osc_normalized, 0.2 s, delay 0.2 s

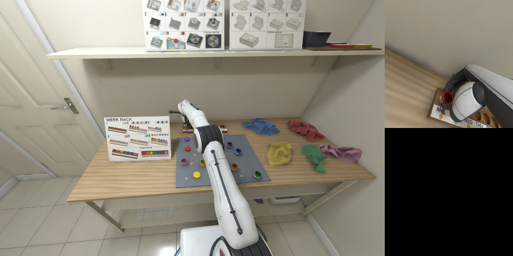R 912 122 50, 0 0 -100, 98 -21 0, 30, tips 22 41 176, 34 93 178, 9 92 177, -14 61 79, -31 60 72. Base. Camera 28 149 736, 77 -7 -63, -9 -100 0

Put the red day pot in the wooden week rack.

[0.002, -0.001, 0.048, -0.001, -0.013, -0.008, 0.39, 0.000, -0.037, 0.000, -0.001, 0.031, 0.001, 0.000, 0.038, 0.000, 0.001, -0.008, 0.015, -0.003, -0.006, 0.012, 0.000, 0.000, 0.000]
